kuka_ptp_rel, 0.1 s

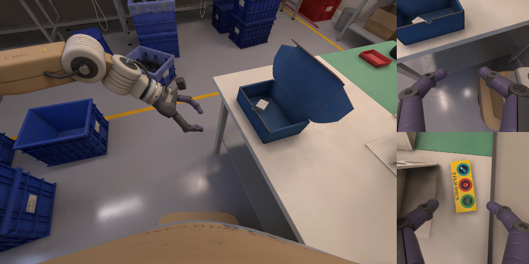R joints 65 133 -115 80 -18 10 -149, -54 -836 897, 18 -50 -85, -94 -34 0, 73, tips 0 -45 146, 0 45 147. L joints 85 29 -91 97 -42 12 160, 405 -4 940, 0 -74 -67, -100 0 0, 49, tips 0 33 146, 0 -33 147. Torso joints 482. Base. Head 0 56. Camera 91 -3 1339, 56 0 -83, 0 -100 0

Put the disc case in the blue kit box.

R: PTP_REL {A1 2.38, A2 -2.67, A3 -2.65, A4 -3.75, A5 0.84, A6 0.63, A7 -0.20}
R: GRIP(71.0)
R: SET_thumb({thumb_x 0.0, thumb_y 2.1, thumb_z 0.0})
R: SET_index({index_x 0.0, index_y -2.3, index_z 0.0})
L: PTP_REL {A1 0.01, A2 -0.07, A3 -0.01, A4 -0.06, A5 -0.01, A6 -0.01, A7 0.02}
L: GRIP(49.3)
